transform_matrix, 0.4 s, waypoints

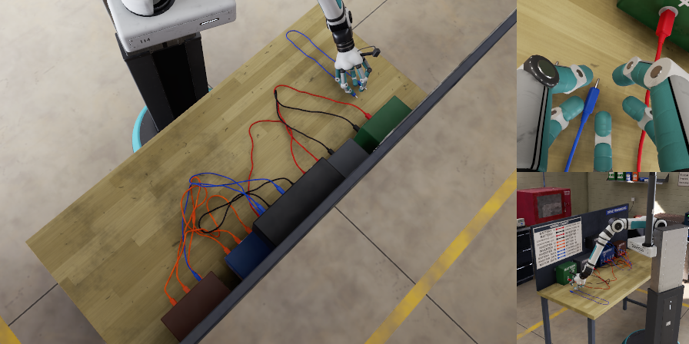R 341 609 50, 65 15 -75, -1 -98 -21, 41, tips 0 -29 147, 27 -9 147, 17 23 147, -16 23 147, -27 -9 147. Base. Camera 894 -44 1351, -27 15 -95, 37 93 4
matrix: 0.760 -0.011 0.649 0.341 -0.143 -0.978 0.150 0.609 0.634 -0.207 -0.746 0.050; gripper: 0.041; thumb: 0.000 -0.029 0.147; index: 0.027 -0.009 0.147; middle: 0.017 0.023 0.147; ring: -0.016 0.023 0.147; little: -0.027 -0.009 0.147
base: 0.000 0.000 0.000

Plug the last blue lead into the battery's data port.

matrix: 0.759 -0.019 0.651 0.344 -0.150 -0.978 0.146 0.605 0.634 -0.209 -0.745 0.027; gripper: 0.040; middle: 0.016 0.023 0.147; ring: -0.017 0.023 0.147; little: -0.026 -0.009 0.147
